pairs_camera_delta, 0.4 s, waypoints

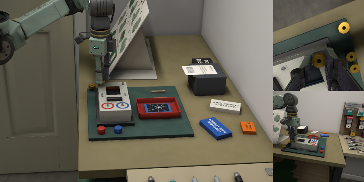R -118 -48 1515, -2 88 47, 24 -45 86, 22. Camera 767, 2 -88 -47

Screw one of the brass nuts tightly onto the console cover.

position x=+0 y=+0 z=+1 rotation rx=-0.8 ry=+29.1 rz=+15.3 grip=-22
